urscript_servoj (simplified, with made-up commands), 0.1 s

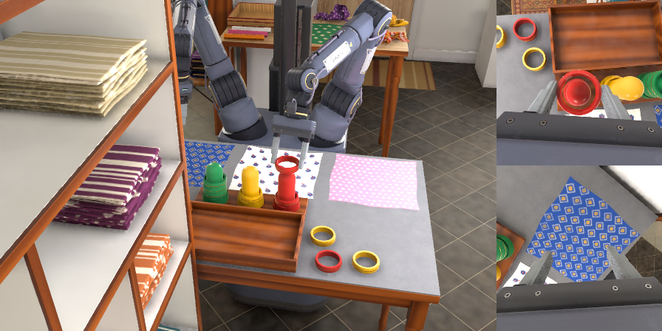R joints -28 -7 -21 110 -30 76 63, 348 -296 181, 9 -11 -99, -77 -64 0, 84. L joints -20 22 7 98 -39 46 35, 529 81 166, 49 -8 -87, -17 -99 0, 67. Torso joints 399. Base. Camera 1716 233 940, -82 -18 -55, -20 98 -2
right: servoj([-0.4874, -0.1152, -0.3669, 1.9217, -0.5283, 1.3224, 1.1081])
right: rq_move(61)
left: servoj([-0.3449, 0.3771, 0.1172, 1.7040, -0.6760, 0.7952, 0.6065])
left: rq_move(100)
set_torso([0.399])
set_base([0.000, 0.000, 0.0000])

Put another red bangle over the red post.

left: servoj([-0.3455, 0.3837, 0.1124, 1.7161, -0.6846, 0.7755, 0.6169])
left: rq_move(123)
set_base([0.000, 0.000, 0.0001])
